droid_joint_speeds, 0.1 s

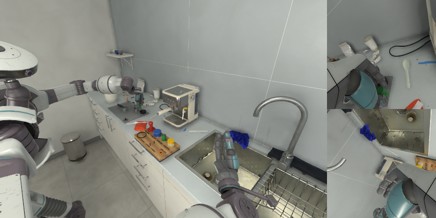R joints 115 91 -111 89 25 54 -117, 682 -590 325, 52 49 70, 47 53 -71, 36, tips 21 30 153, 34 86 155, 9 86 155. L joints 100 47 -78 106 46 -97 89, 773 240 162, 0 1 -100, -82 -58 0, 15, tips 22 -40 152, 34 -76 154, 8 -76 154. Torso joints 488. Base. Camera 217 -811 696, 55 71 -45, 77 -63 -5

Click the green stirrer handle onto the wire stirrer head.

[-0.01, 0.00, -0.01, 0.00, 0.01, 0.01, -0.01, 0.70, 0.000, 0.000, 0.000, 0.000, 0.000, 0.000, 0.000, 0.000, 0.000, 0.11, -0.26, 0.04, 0.15, 0.15, 0.18, -0.49, 0.99, 0.000, 0.000, 0.000, 0.000, 0.000, 0.000, 0.000, 0.000, 0.000, 0.004, 0.000, 0.000, 0.00]
